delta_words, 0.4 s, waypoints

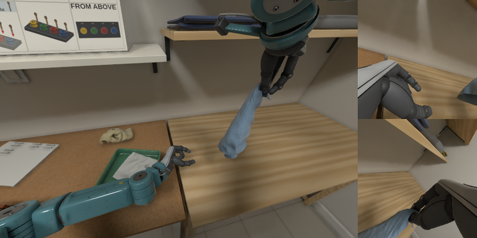R 226 124 287, 15 98 11, 84 -19 51, 0, tips 16 41 124, 22 51 126, 3 45 123. L 45 434 301, 88 40 24, 26 0 -97, 23, tips 15 -19 125, 15 -70 126, 6 -43 74. Base. Head -12 38. Camera 551, 0 62 79, 100 0 0

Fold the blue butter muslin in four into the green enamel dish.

R right 3 away 6 tipaway 1 ccw 12t503530486i497477489m502494497 L left 1 up 4 near 5 tipright 1 close 6t500495500i500501500m500500500 B500500500 E499500
